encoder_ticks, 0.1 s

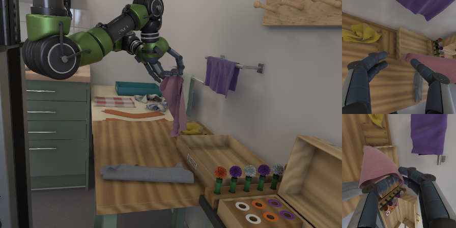R joints -37 -6 128 -1 -110 31, 453 0 332, 76 14 -64, 64 -1 77, 0, tips 0 -5 142, 12 7 145, -12 6 145. L joints 28 -20 120 73 -91 62, 444 205 284, 64 -31 -70, -1 -92 39, 49, tips 0 34 146, 12 -33 147, -12 -32 146. Torso joints 794. Camera 199 -919 455, 25 93 -28, 97 -23 10
1626,1985,3499,2041,793,2403,0,0,-5,142,12,7,145,-12,6,145,2369,1818,3415,2883,1015,2749,49,0,34,146,12,-33,147,-12,-32,146,794

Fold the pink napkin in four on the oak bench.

1626,1985,3499,2041,793,2403,0,0,5,137,12,-2,141,-12,-2,142,2370,1818,3414,2883,1014,2749,49,0,34,146,12,-32,147,-12,-32,146,794
